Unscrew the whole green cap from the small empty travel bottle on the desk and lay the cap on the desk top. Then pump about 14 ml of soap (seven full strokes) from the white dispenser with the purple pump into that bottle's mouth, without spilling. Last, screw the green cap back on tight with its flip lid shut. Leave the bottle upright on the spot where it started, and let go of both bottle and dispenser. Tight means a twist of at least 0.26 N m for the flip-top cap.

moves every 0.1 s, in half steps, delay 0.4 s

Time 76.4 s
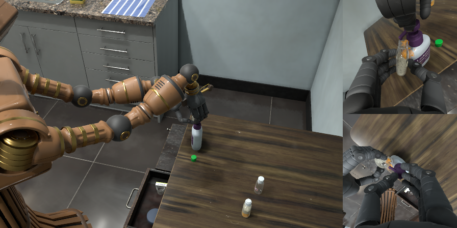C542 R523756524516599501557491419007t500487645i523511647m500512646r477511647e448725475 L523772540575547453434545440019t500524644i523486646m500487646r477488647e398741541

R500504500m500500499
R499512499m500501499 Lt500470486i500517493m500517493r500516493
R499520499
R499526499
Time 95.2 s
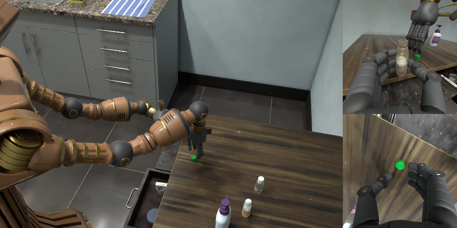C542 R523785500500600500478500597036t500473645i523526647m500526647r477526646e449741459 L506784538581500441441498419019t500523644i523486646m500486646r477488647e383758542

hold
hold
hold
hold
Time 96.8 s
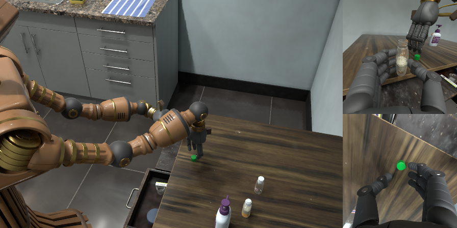C542 R523785500500600500478500597036t500473645i523526647m500526647r477526646e449742458 L506784538581500441441498419019t500523644i523486646m500486646r477488647e383758541

hold
hold
hold
L500498497
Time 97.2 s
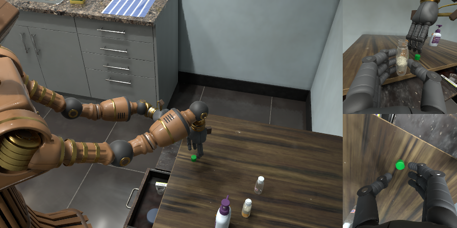C542 R523785501500600500477500597036t500473645i523526647m500526647r477526646e449741459 L506784538581500441441498419019t500523644i523486646m500486646r477488647e383758542

hold
hold
hold
hold
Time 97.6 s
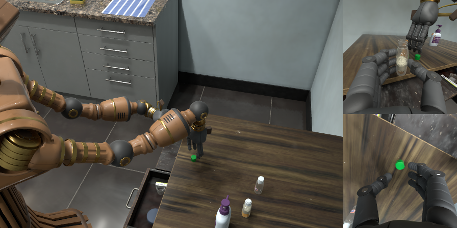C542 R523785501500600500477500597036t500473645i523526647m500526647r477526646e449741459 L506784538581500441441498419019t500523644i523486646m500486646r477488647e383758542

hold
hold
hold
hold
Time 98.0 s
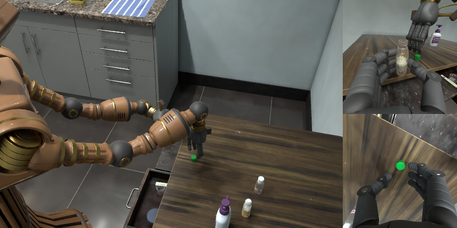C542 R523785500500600500478500597036t500473645i523526647m500526647r477526646e449742459 L506784538581500441441498419019t500523644i523486646m500486646r477488647e383758542

hold
hold
hold
R500498500 L500498500
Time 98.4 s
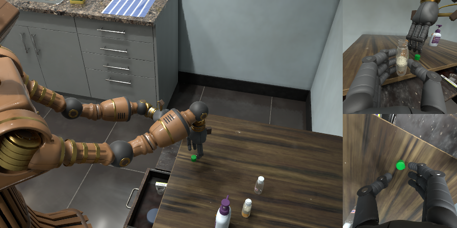C542 R523785500500600500478500597036t500473645i523526647m500526647r477526646e449741459 L506784538581500441441498419019t500523644i523486646m500486646r477488647e383758542

R501500499 L501500499
hold
hold
hold
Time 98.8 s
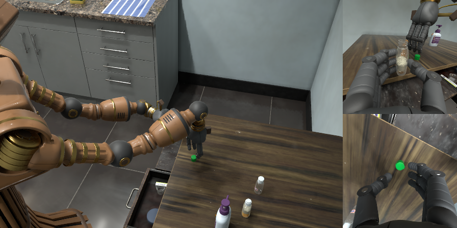C542 R523785501500600500477500597036t500473645i523526647m500526647r477526646e449741459 L506784538581500441441498419019t500523644i523486646m500486646r477488647e383758542

hold
hold
hold
hold
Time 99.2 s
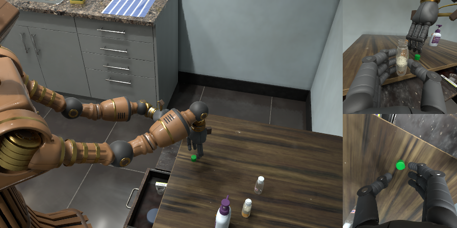C542 R523785500500600500478500597036t500473645i523526647m500526647r477526646e449741459 L506784538581500441441498419019t500523644i523486646m500486646r477488647e383758542

hold
hold
hold
hold
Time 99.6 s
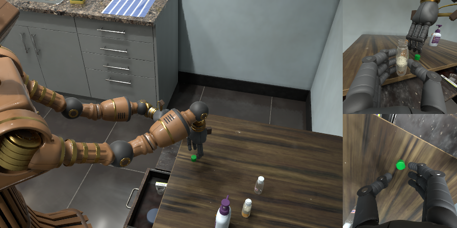C542 R523785500500600500478500597036t500473645i523526647m500526647r477526646e449741459 L506784538581500441441498419019t500523644i523486646m500486646r477488647e383758542

hold
hold
hold
hold
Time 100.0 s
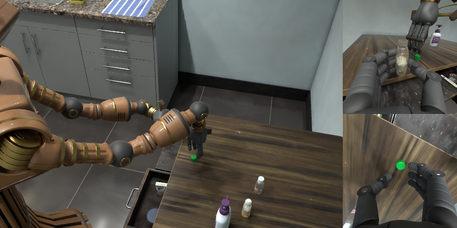C542 R523785500500600500478500597036t500473645i523526647m500526647r477526646e449741459 L506784538581500441441498419019t500523644i523486646m500486646r477488647e383758542

hold
hold
hold
hold
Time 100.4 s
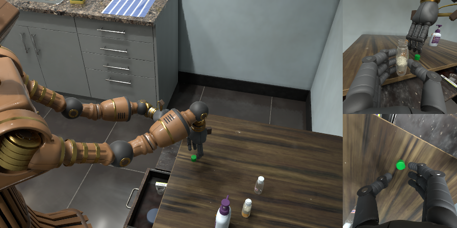C542 R523785500500600500478500597036t500473645i523526647m500526647r477526646e449741459 L506784538581500441441498419019t500523644i523486646m500486646r477488647e383758542

hold
hold
hold
L497498500
